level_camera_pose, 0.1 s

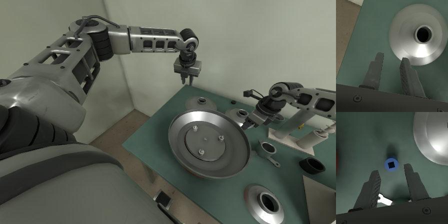R 352 413 319, -9 99 11, 75 0 66, 38. L 99 299 516, 15 94 31, 91 0 -42, 27. Base. Head 35 45. Camera 489, 0 71 71, 100 0 0
R588603330491599511575500566038 L525575379515594531591500458027 B500500500 E500500

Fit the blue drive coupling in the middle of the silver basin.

R588604330491599512575499566038
